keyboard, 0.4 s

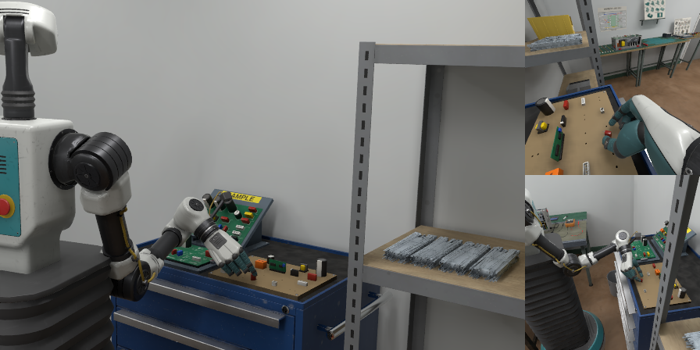R -17 560 1683, 60 76 24, 37 0 -93, 11, tips 15 28 124, 15 65 126, 7 44 74, -10 40 66, -22 39 60. Base. Camera 590, 0 18 98, 100 -3 0

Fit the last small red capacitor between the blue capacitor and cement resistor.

> a1 f4 x1
